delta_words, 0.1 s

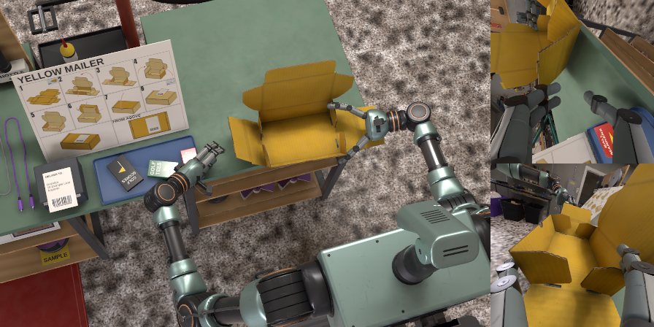R 325 1688 706, -98 18 -12, -18 -33 93, 126, tips 0 -88 139, 12 74 146, -12 80 144. L -25 1680 625, 58 45 67, -29 89 -35, 34, tips 0 26 145, 12 -25 147, -12 -25 147. Base. Camera 2583, 3 94 34, 100 -4 0

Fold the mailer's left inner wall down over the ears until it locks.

R down 5 tipnear 2i500500500m500494503 L right 22 down 11 away 9 tipaway 0 open 1t500500500i500500500m500500500 B500500500
